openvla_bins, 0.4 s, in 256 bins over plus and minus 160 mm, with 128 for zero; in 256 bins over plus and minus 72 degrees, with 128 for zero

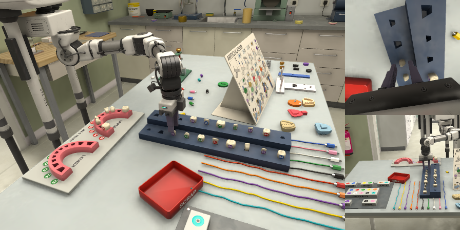R 3 39 837, 5 85 53, 39 -50 77, 31. Base. Camera 531, -5 -85 -52

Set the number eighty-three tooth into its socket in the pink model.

129 142 136 128 128 128 71 128 128 128
